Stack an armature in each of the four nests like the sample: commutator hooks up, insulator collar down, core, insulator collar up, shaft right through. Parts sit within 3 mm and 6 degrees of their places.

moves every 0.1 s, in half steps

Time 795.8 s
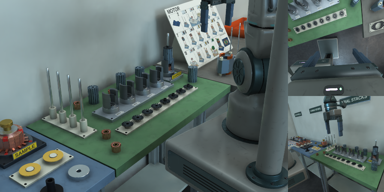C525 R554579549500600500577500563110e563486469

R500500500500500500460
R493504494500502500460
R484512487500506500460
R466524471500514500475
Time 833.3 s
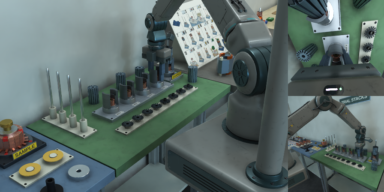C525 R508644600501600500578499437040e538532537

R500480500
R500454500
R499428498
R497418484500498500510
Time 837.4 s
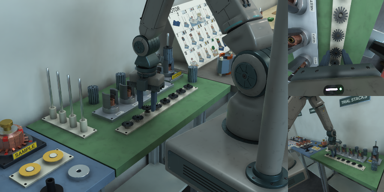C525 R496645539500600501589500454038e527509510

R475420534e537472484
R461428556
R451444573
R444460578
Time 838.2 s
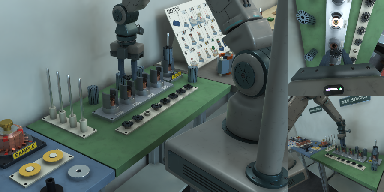C525 R479627563501600500589499454038e527513515

R495512509
R499506503
hold
hold
hold
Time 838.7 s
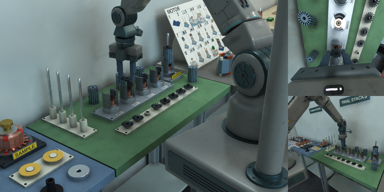C525 R479629564501600501589500454038e526514516

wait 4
R500510500
R500520500
R500532500
R500536500
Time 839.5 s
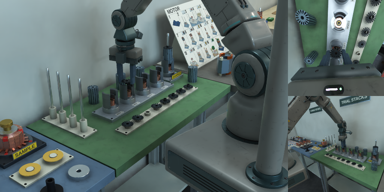C525 R479633564501600501589500454038e525516517

R500532500
R500524500
R500512500
R500504500
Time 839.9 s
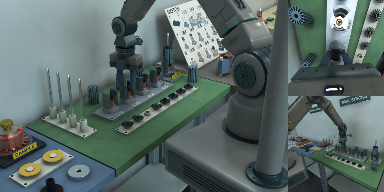C525 R479638564501600501589500454038e524518519

hold
hold
R500502500500500500512
hold
hold
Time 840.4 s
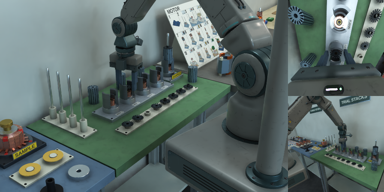C525 R479638564501600501589499454050e523519519

hold
R500492500
R500480500
R500460496
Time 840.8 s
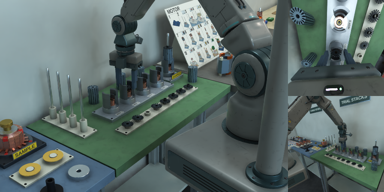C525 R479636564501600501589500454050e524518519

R500440489
R501440467
R502456434
R504480407
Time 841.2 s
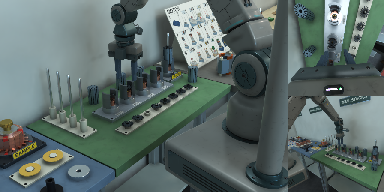C525 R479625555501600501589500454050e527510511

R504500396e506466454
R503516394
R504526396
R503536399
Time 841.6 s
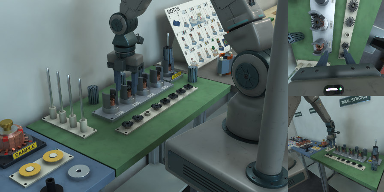C525 R479629534501600501589500454050e527504502

R503548405
R503560420
R504568442
R502560464
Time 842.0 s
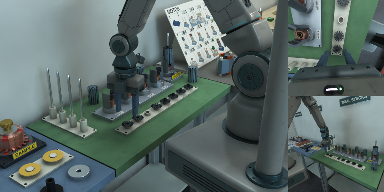C525 R479641519501600501589500454050e520506498

R502544484
R500524496
hold
hold
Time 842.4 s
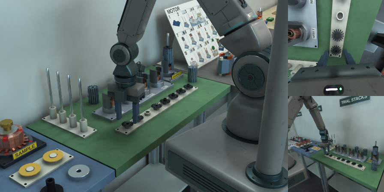C525 R479646518501600501589500454050e515509499

hold
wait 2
R500510500
R500520500
R498524501
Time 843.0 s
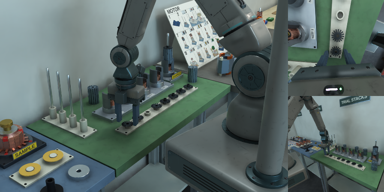C525 R479648518501600501589500454050e514510500

R498518501
R500512500
hold
hold
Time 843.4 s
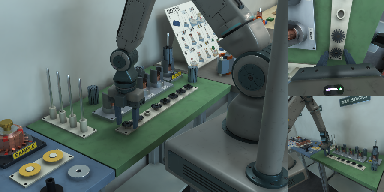C525 R479650518501600501589500454050e512512500

R500498500500500500483
hold
hold
hold
R500500500498500501494
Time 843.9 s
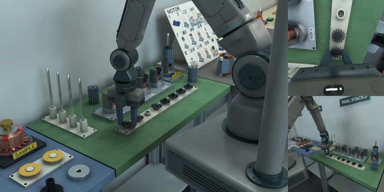C525 R479650518501600501589500454038e512512500

hold
hold
hold
R500488500
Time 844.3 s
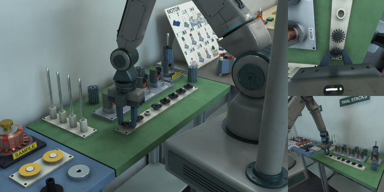C525 R479650518500600500589500454038e513512501

R501470502
R497442508
R492424517
R480420539
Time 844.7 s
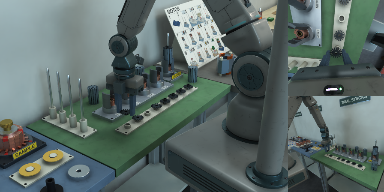C525 R478638520500600500589500454038e519506498

R467430560e530488509
R456446580e513506525
R452462588e497520534
R452478588e486530539
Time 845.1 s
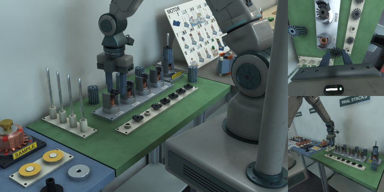C525 R469627536501600499589499454038e522506502

R456492580e481534538
R470506556e482530529
R484516529e486522519
R493512509e492512508
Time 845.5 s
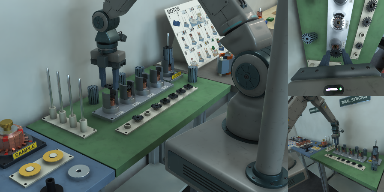C525 R464629546501600500589499454038e519512508

Re497504503
R500500500
hold
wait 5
R500510500
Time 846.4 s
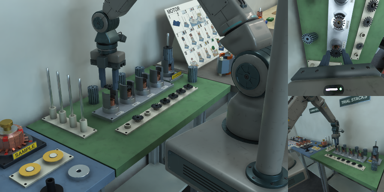C525 R464629546500600500589500454038e519513509

R500520500502500499500
R500532500
R500536500
R500534500
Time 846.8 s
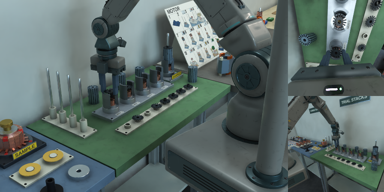C525 R464635546501600501589499454038e516515510

R500524500
R500512500
hold
hold
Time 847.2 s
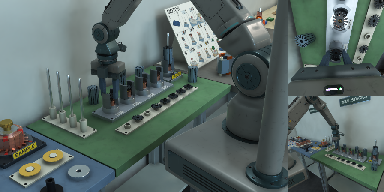C525 R464638546501600501589500454038e515517511

R501502502500500500512
hold
R500500500
hold
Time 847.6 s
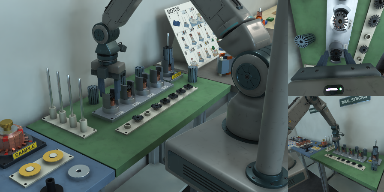C525 R464638546501600501589500454050e515517511

R500496500
R500486500
R500472500
R502456499
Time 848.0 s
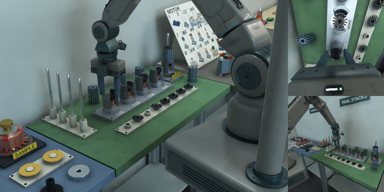C525 R464635546501600501589500454050e516516510

R506448498
R523460484
R545480468
R567502452
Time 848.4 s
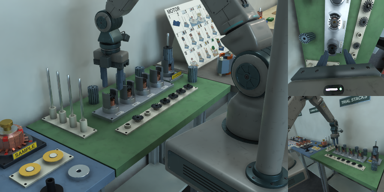C525 R468628543501600501589500454050e521509505

R578518443
R579538440e527478486
R573554447
R552566463
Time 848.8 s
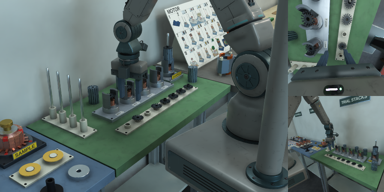C525 R484634531500600501589500454050e526504502

R529566477
R513552490
R506532498
R502514499
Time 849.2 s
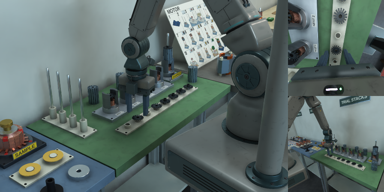C525 R488645528501600501589500454050e522508505

hold
R500500500
hold
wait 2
R500510500
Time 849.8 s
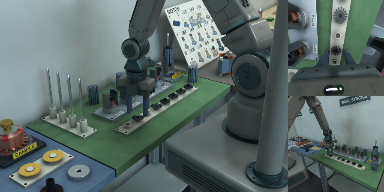C525 R488646528501600501589500454050e521509505

R500518500
R500522500
R498518501
R500512500
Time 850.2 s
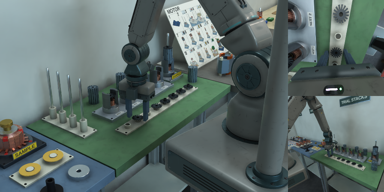C525 R488650528501600501589500454050e519511507

hold
hold
R500500500500500500483
hold
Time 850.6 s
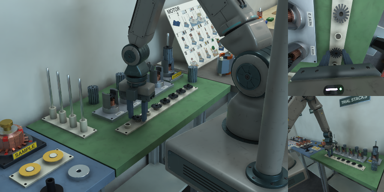C525 R488650528501600501589500454038e519512507

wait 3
R500500500500500500494
hold
hold
R500488500
R501472502
R501450517
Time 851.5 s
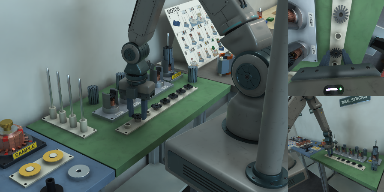C525 R488648528501600501589499454038e520510506

R501434534
R503432559
R508440579
R509450592
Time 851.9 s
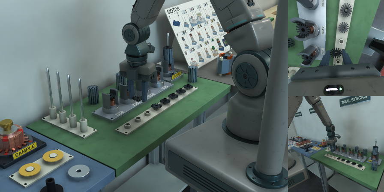C525 R489635539501600501589500454038e529505506

R509458598500502500500
R508466601
R509472603e520520542
R509476603e518526547
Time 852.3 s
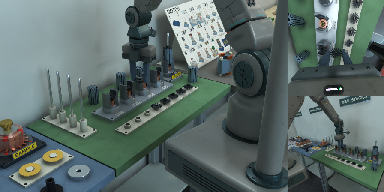C525 R491627560501600500588499453038e534508513

R509482603
R506496595
R506512582
R506522554
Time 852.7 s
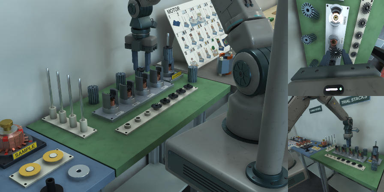C525 R493626579501600500588499453038e535515522

R503522527
R499514507
hold
hold
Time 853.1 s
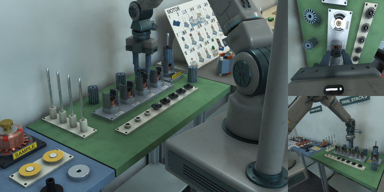C525 R493629582501600501588499453038e534518525

hold
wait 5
R500510500
R500520500
R500534500
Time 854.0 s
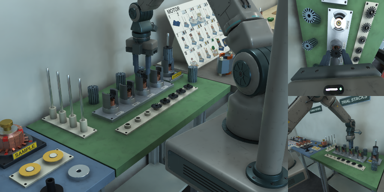C525 R493631582501600501588500453038e534519526

R500538500
R500534500
R500522500
R502512499
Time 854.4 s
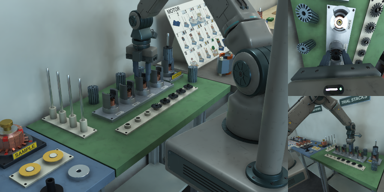C525 R493637582501600500588499453038e533522528

hold
hold
R500502500500500500512
hold
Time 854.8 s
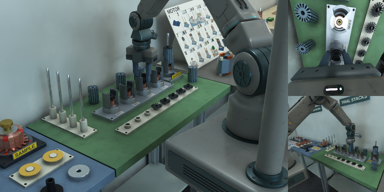C525 R493638582501600500588499453050e532522528

hold
hold
R500492500
R500480500
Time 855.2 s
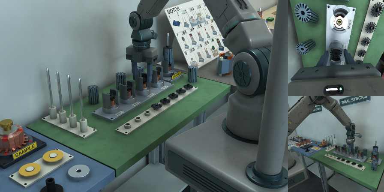C525 R493637582501600501588499453050e532522528

R503464497
R506450489
R512452467
R523470436
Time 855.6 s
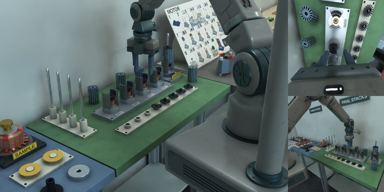C525 R495628578501600501588500453050e535516523

R532494412
R537510402
R536528405e514470466
R534546412
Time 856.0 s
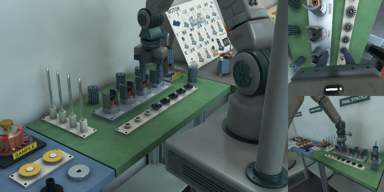C525 R501632558501600501588500453050e538507514

R529560429
R518566451
R508558473
R504542490
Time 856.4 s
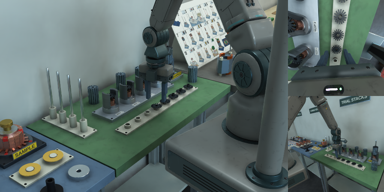C525 R505644549501600501588500453050e535509515

R501522497
hold
R500502500
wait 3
R500508500
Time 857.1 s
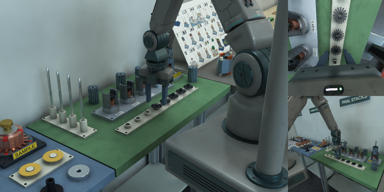C525 R505646549501600501588500453050e533511516

R500518500500498500500
R500522500
R500520500
R500512500
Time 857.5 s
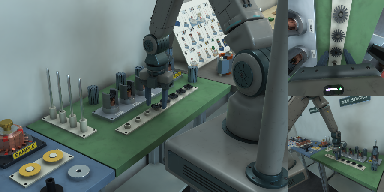C525 R505650549501600500589500454050e532513518

hold
hold
R500498500500500500483
hold
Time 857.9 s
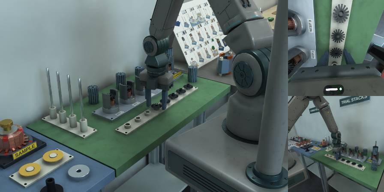C525 R505650549501600501589500454038e531513519

hold
hold
R500500500500500500494
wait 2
R501486502
R500468504
R500442522
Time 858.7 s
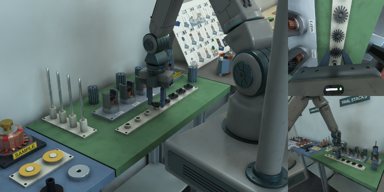C525 R505647550501600500589499454038e533512517

R502426545
R503426573
R504436592
R503450605500502500500
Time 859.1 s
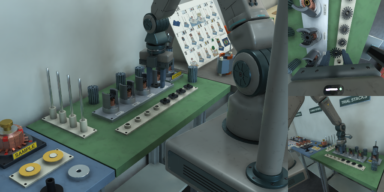C525 R505633563501600500589500454038e540508516

R506458611e521526539
R505466613e516534548
R505474613
R502488608
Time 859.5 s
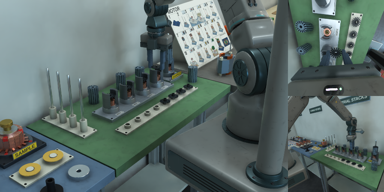C525 R507625585501600500588499453038e543514525

R504504596
R502518566
R503526533
R500518511
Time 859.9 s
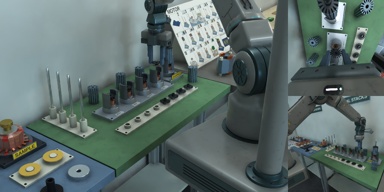C525 R508628600501600500588499453038e542524533

hold
hold
hold
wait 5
R500510500
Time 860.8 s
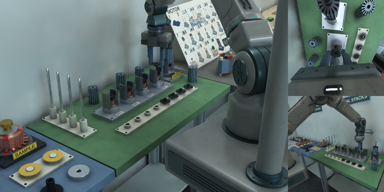C525 R507629600501600501588500453038e542524533

R499520498
R499532498
R500536500
R500534500
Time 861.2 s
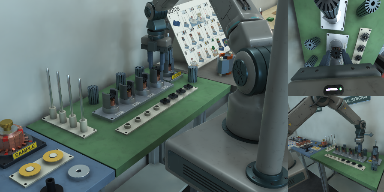C525 R507635600501600501588500453038e541527535

R500526500
hold
R500504500
hold
hold
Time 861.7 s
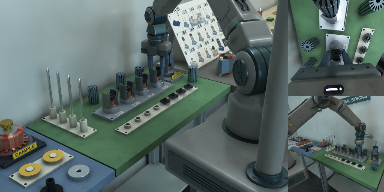C525 R507638600501600501588500453038e541529536

R500502500500500500512
hold
hold
hold
R500492500
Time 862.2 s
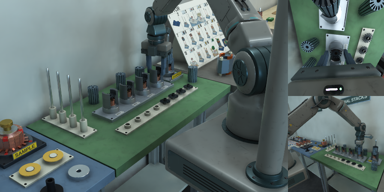C525 R507638600501600501588499453050e540529536

R500480500
R503468501
R508462503500498500500
R524464510500490500504
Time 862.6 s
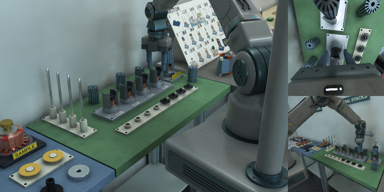C525 R508633600501600501589499454050e541526534

R550474520500482500500
R576486531500474500500
R591494535498470501500
R596500537498468501500e567512519
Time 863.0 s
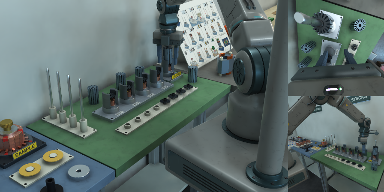C525 R521629605501600500595499469054e550525536

R599506538500468500500e567516519
R595512536500470500500
R586518533500472500500
R566522527500476500500
